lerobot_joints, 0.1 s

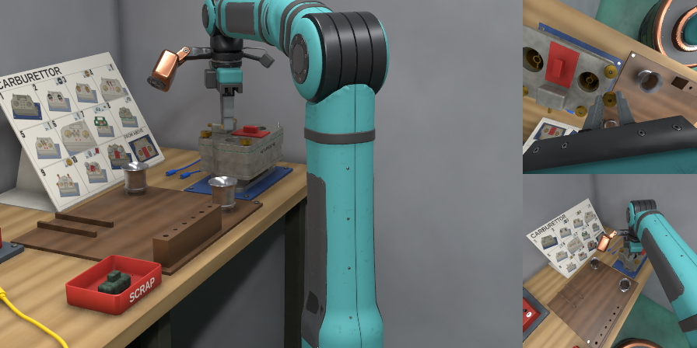R joints 15 -1 95 0 86 -84, 631 -148 156, 0 1 -100, -93 36 0, 22. Camera -736 673 539, 80 -53 -30, -55 -83 0
{"j1.pos": 14.7, "j2.pos": -0.9, "j3.pos": 95.1, "j4.pos": 0.5, "j5.pos": 85.6, "j6.pos": -83.6, "grip.pos": 20}

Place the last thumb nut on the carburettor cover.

{"j1.pos": 20.6, "j2.pos": 4.2, "j3.pos": 89.6, "j4.pos": 0.0, "j5.pos": 86.1, "j6.pos": -105.2, "grip.pos": 0}
